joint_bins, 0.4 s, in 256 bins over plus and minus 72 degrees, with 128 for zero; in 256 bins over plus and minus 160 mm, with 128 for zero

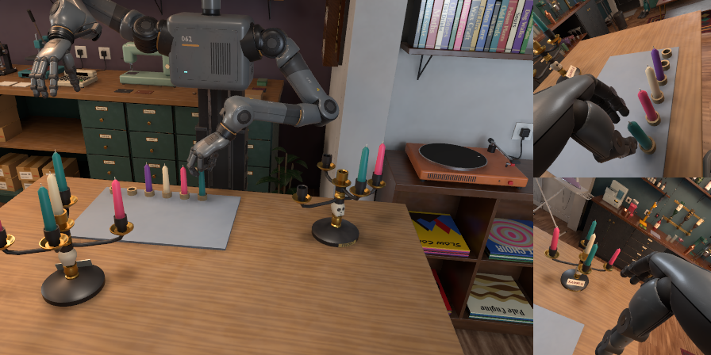R joints 47 119 -44 139 74 -41 66, 522 -299 1254, 15 13 -98, 99 -8 14, 96, tips 17 -13 122, 29 106 123, 6 107 125, -18 107 121. L joints 6 45 -42 135 40 -64 15, 385 37 983, -15 -14 -98, -65 76 -1, 32, tips 17 -22 123, 26 -71 125, 6 -71 124, -13 -40 67. Torso joints 794. Camera 1569 350 1557, -89 -8 -44, -11 99 3

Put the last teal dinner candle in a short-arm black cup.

128 128 128 128 128 128 128 255 128 128 128 128 128 128 128 128 128 128 128 128 126 126 124 125 122 131 127 54 127 126 128 128 133 128 128 133 128 128 128 128 128
